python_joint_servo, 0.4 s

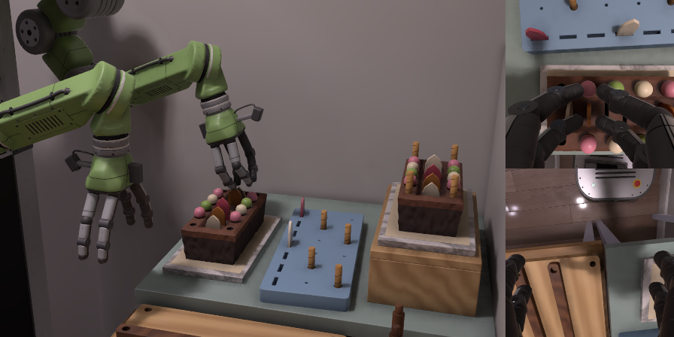R joints -10 -65 94 81 124 143 43, 337 -153 117, 0 0 -100, 0 100 0, 126, tips 18 -74 147, 18 74 147, -18 74 147, -18 -74 147. L joints -9 -57 92 77 33 -113 138, 442 159 129, 33 2 -94, 6 -100 0, 12, tips 18 14 147, 18 -14 147, -18 -14 146, -18 14 146. Torso joints 750. Base. Camera 919 -1035 587, -34 89 -32, 93 36 0
right.servo_j([-0.171, -1.129, 1.643, 1.413, 2.158, 2.499, 0.759])
right.gripper.move(0.126)
right.move_thumb(0.018, -0.074, 0.147)
right.move_index(0.018, 0.074, 0.147)
right.move_middle(-0.018, 0.074, 0.147)
right.move_ring(-0.018, -0.074, 0.147)
left.servo_j([-0.159, -0.999, 1.608, 1.336, 0.570, -1.968, 2.416])
left.gripper.move(0.012)
left.move_thumb(0.018, 0.014, 0.147)
left.move_index(0.018, -0.014, 0.147)
left.move_middle(-0.018, -0.014, 0.146)
left.move_ring(-0.018, 0.014, 0.146)
torso.move(0.750)
base.move(0.000, 0.000, 0.000)

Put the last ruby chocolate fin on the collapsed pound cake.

right.servo_j([-0.171, -1.129, 1.643, 1.414, 2.158, 2.499, 0.759])
left.servo_j([-0.075, -0.642, 1.636, 0.954, 0.754, -2.180, 2.076])
left.move_ring(-0.018, 0.014, 0.147)
